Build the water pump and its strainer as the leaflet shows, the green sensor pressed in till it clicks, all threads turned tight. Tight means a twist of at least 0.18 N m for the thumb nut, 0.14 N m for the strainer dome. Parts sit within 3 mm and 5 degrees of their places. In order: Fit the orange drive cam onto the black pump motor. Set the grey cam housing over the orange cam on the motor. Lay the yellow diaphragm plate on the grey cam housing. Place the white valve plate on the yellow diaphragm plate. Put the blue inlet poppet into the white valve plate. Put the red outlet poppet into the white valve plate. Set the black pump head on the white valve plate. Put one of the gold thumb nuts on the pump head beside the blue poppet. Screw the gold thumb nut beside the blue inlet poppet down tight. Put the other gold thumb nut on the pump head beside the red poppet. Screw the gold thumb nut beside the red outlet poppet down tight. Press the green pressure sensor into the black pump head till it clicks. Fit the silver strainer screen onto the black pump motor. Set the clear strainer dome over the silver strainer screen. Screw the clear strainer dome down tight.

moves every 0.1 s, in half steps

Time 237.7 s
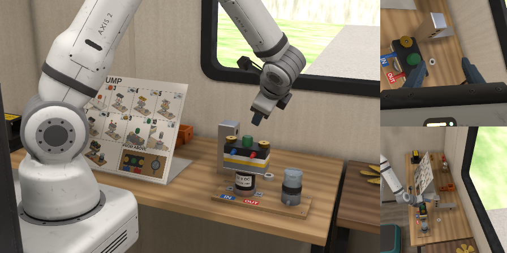C519 R548583517496567574546435561067e487479453

R489508502487442468500
R492508498487444468500
R494508494487444468500
R499508491487442468500
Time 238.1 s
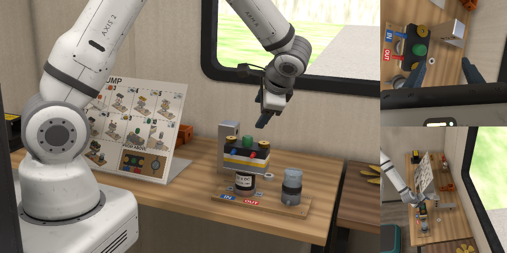C519 R546585517483576562499436577067e488481456

R504508488486442469500
R509508488486442469500
R512508486486442469500
R519508481486442469500
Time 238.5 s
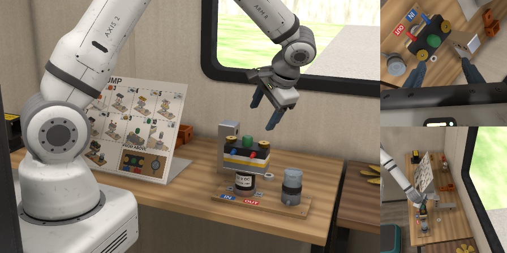C519 R548587514479587545451451572067e490482459

R524506481487442471500
R527506483485442472500
R532508483483440473500
R536512483482440474500
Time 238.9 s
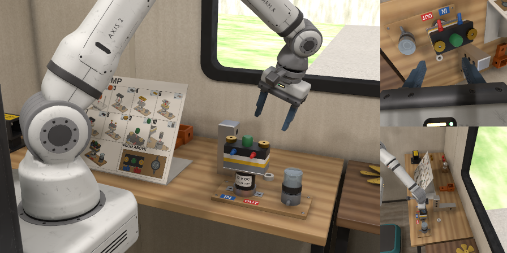C519 R554588510483595526415472545067e492484462

R541516482482442474500
R545526485483442475500
R546542486482444478500
R540560489483452480500
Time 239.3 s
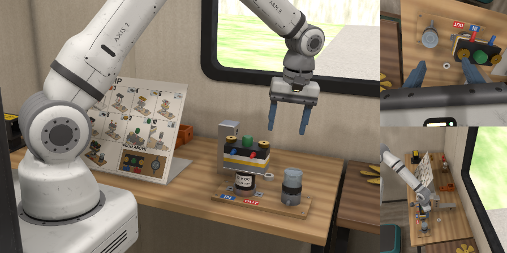C519 R563594507493600507400493506067e496489466

R528570492489468486500
R514568496493482492500
R505558497498490497500
R501542497499496498500
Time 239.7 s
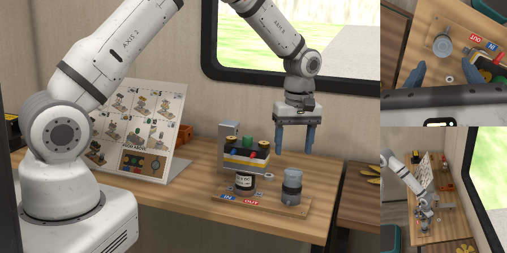C519 R568609506500600500401500488067e501495471

R499518498
hold
hold
hold
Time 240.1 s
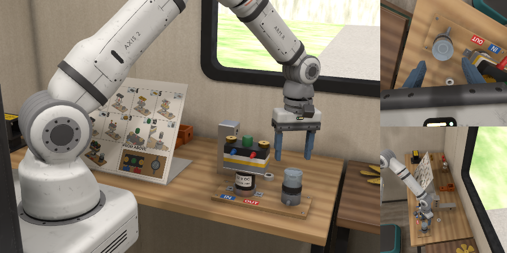C519 R567611505500600500401500488067e502496471

R500512496
R501524490
R502530487
R502530487
